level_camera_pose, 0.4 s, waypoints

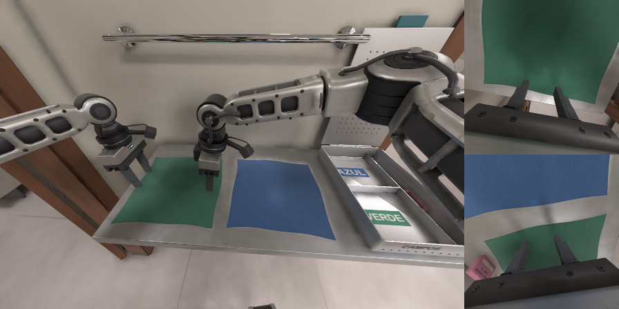R -61 341 307, -12 99 1, -6 0 -100, 50. L -269 342 320, 12 99 -1, -7 0 -100, 50. Base. Head -6 39. Camera 371, 0 63 78, 100 0 0
R485585327488599501494500400050 L433585330512599499493500400050 B500500500 E500500

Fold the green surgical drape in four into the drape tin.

R487589325 L434589328512599499494500400050
